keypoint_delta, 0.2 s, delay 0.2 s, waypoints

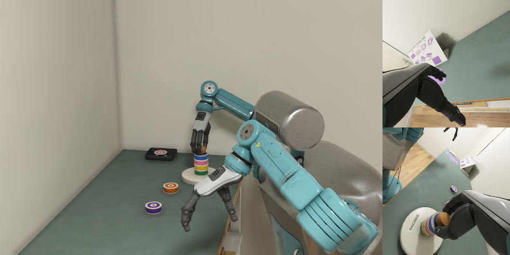R 32 654 1882, 0 100 0, -43 1 -90, 41, tips 15 19 124, 21 75 125, 4 75 125. L 39 568 1124, 0 100 0, 96 0 28, 96, tips 15 12 123, 21 -106 124, 4 -106 125. Base. Camera 773, 0 29 96, 100 1 0

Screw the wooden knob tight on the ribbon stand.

R500500501464501508536500489t500500500i500500500m500500500 L500500500 B500500500
